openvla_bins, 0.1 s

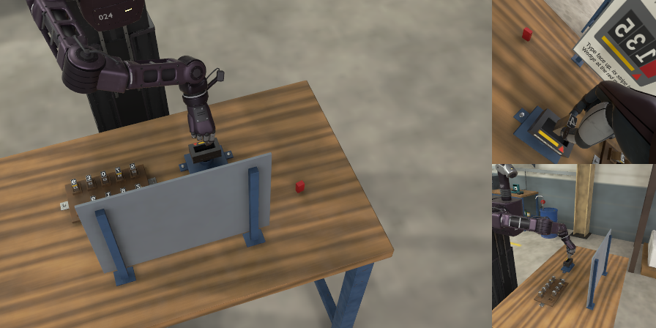R -103 -74 1694, -4 44 90, 31 86 -40, 7, tips 13 26 104, 13 54 105, 6 37 53, -8 34 48, -18 34 44. Base. Camera 1461, -1 -58 -82

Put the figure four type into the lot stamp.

128 128 130 128 128 128 0 128 128 128 128 128 128 128 128 128 128 128 128 128 128 128 128 128 128
